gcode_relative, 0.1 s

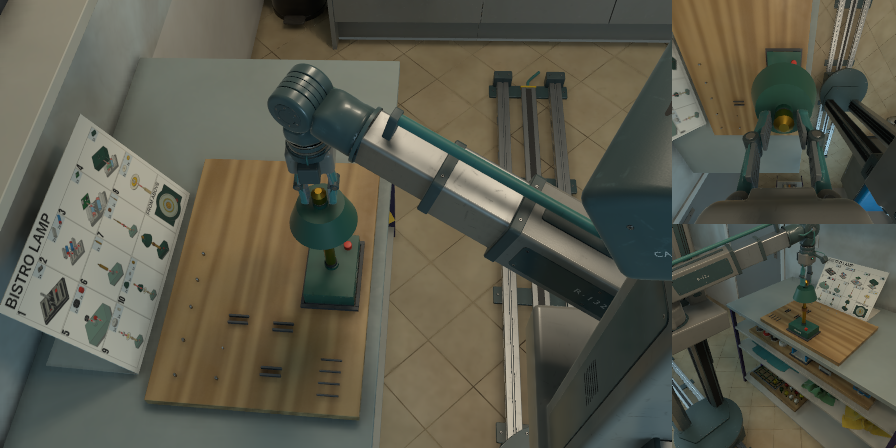R 290 568 314, 0 0 -100, 5 -100 0, 33. Base. Camera -320 394 1218, 52 13 -85, 11 -99 -8

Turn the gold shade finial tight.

G91 G1 X0.0 Y0.0 Z0.0 A0.0 B0.0 C12.4 S33.7
